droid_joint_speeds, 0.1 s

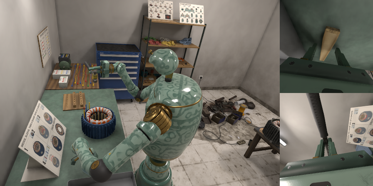R joints 40 15 -7 117 74 -71 97, 563 -116 1284, 72 69 0, 2 -1 -100, 14. L joints 49 44 -75 88 113 -100 93, 347 235 820, -40 -16 -90, 39 -92 -1, 60. Torso joints 400. Base. Camera 18 885 1772, 17 -86 -49, -96 -25 11

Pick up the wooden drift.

[0.00, 0.00, 0.00, 0.00, 0.00, 0.00, 0.00, 1.00, 0.00, 0.00, 0.00, 0.00, 0.00, 0.00, 0.00, 0.81, 0.000, 0.000, 0.000, 0.00]
